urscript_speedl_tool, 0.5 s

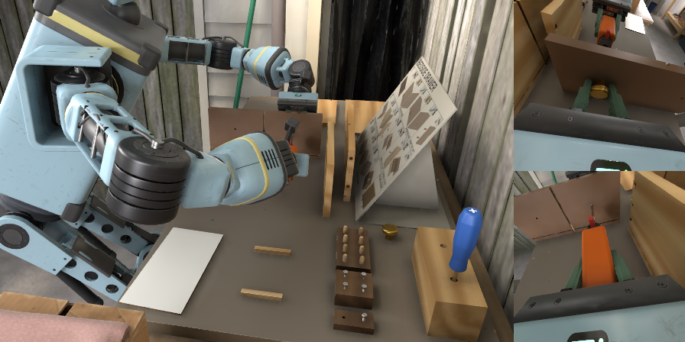R 68 465 921, 15 47 87, 99 -1 -17, 42. L 101 455 1116, -15 50 -85, -98 0 18, 29. Base. Camera 551, 0 46 89, 100 0 0

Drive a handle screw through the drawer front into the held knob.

speedl(in_tool([-0.015, 0.001, -0.027, 0.00, 0.00, 0.00]), a=5) # right
rq_move(181) # right
speedl(in_tool([-0.006, -0.002, -0.010, 0.00, -0.01, 0.00]), a=5) # left
rq_move(254) # left
set_base([0.000, 0.000, 0.000])
